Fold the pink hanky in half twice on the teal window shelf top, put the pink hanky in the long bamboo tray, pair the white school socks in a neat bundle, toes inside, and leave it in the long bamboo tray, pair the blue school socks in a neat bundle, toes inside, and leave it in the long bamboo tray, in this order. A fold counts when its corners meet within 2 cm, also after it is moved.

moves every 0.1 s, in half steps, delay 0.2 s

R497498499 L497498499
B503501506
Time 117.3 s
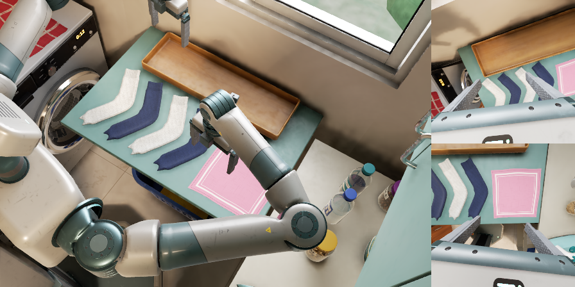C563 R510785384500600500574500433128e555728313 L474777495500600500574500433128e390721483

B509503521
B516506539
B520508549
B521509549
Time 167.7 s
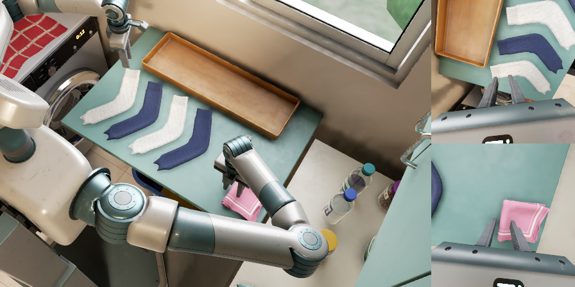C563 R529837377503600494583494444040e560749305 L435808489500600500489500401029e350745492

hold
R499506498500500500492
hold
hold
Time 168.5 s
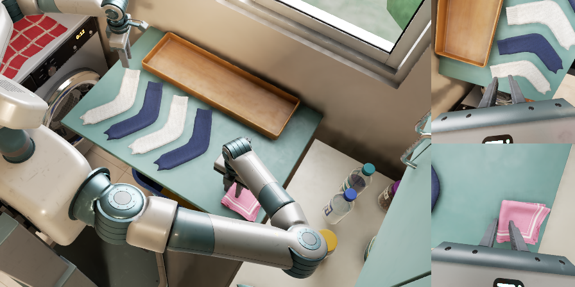C563 R529837377503600494583494444032e560749305 L435808488500600500489500401029e350745492

hold
R497506499499500503493
R496506500499500503493
R497506497
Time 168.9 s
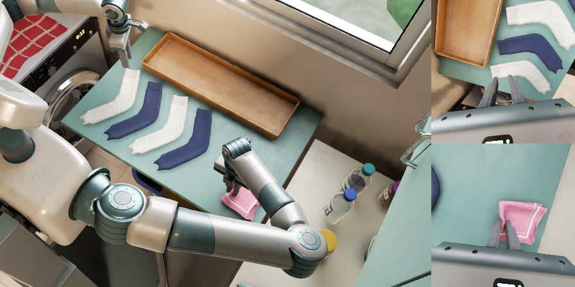C563 R530837377504600494583494444014e560749305 L435808488500600500489500401029e350745492

hold
hold
R497506497500500500500
hold
hold
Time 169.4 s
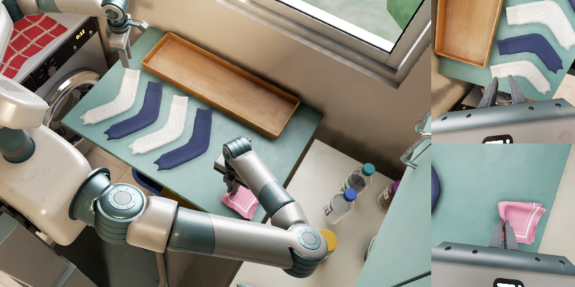C563 R529837377503600494583494444006e560749305 L435808489500600500489500401029e350745492

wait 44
R498498496
R498488496
R501468497e503482497
R504446498500500500495e504472494
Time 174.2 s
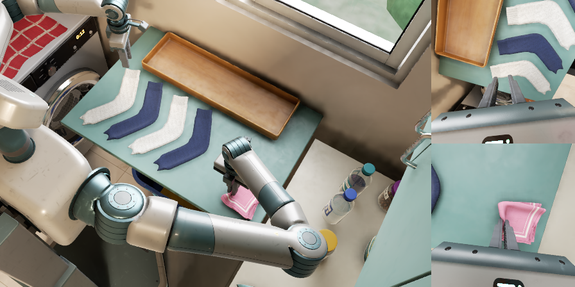C563 R529837377503600494583494444006e560749305 L435808489500600500489500401029e350745492

R505424502499500498500
R506412504498500496500
R510402508496500495500
R514398511495500494500
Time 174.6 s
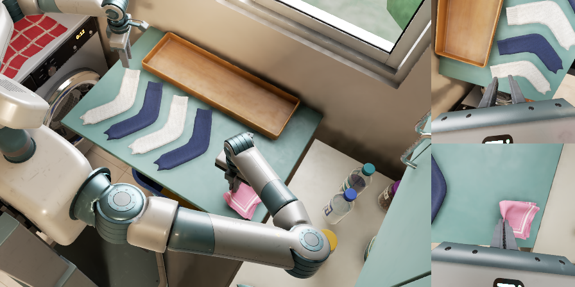C563 R530829377504600494583494444003e561746304 L435808488500600500489500401029e350745492

R515400513494500492500
R512408512494500492500
R509426509494500492500
R506444508
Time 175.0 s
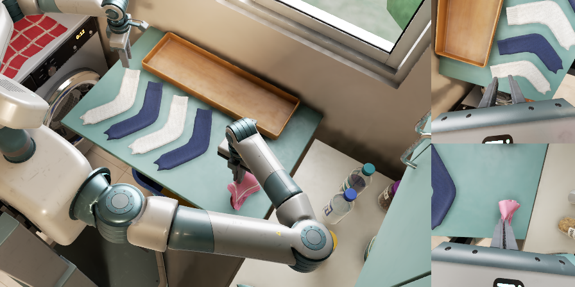C563 R533812379508599491582489444003e561740307 L435808489500600500489500401029e350745492

R504466505
hold
R500492500499500498500
hold
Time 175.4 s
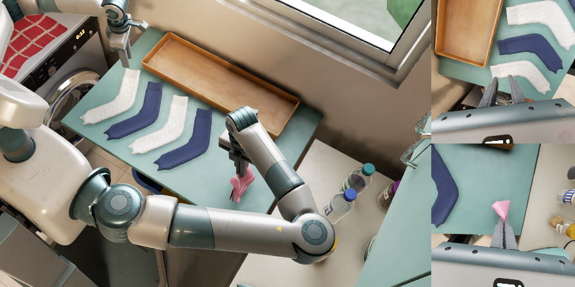C563 R534805380510599489582486445003e562738309 L435808489500600500489500401029e350745492

hold
hold
hold
hold
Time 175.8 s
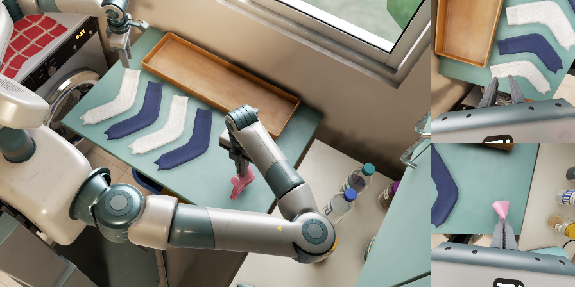C563 R534805380510599489582485445003e562738310 L435808488500600500489500401029e350745492

hold
hold
hold
hold
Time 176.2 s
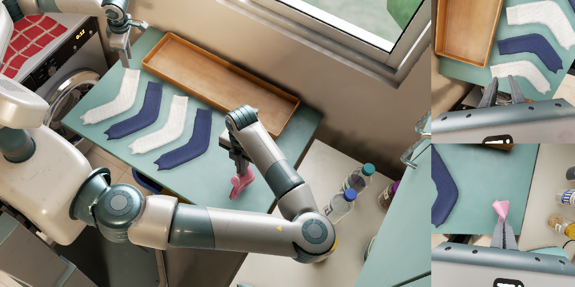C563 R534805380510599489582485445003e562738310 L435808489500600500489500401029e350745492

hold
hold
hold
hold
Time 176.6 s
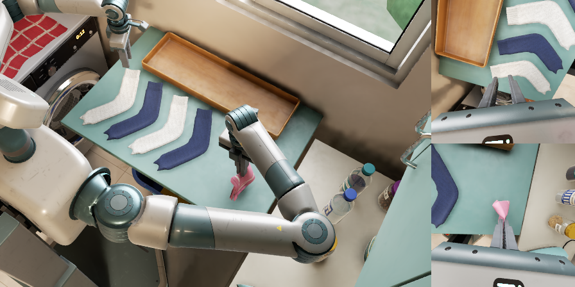C563 R534805380510599489582485445003e562738310 L435808489500600500489500401029e350745492

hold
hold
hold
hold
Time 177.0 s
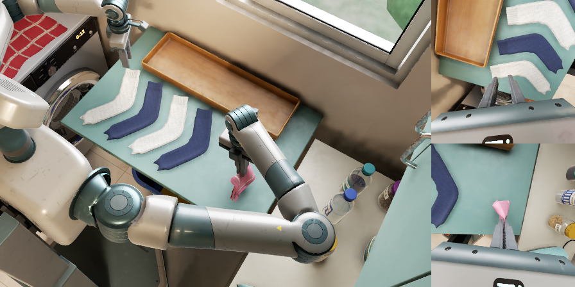C563 R534805380510599489582485445003e562738310 L435808489500600500489500401029e350745492

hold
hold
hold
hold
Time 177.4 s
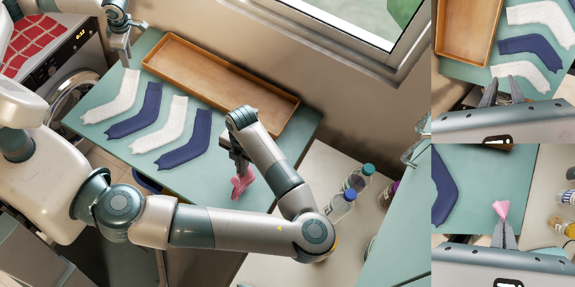C563 R534805380510599489582485445003e562738310 L435808489500600500489500401029e350745492

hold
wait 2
R505494511499500498500
R515488528498498496500
R532478556497496493500e505490564
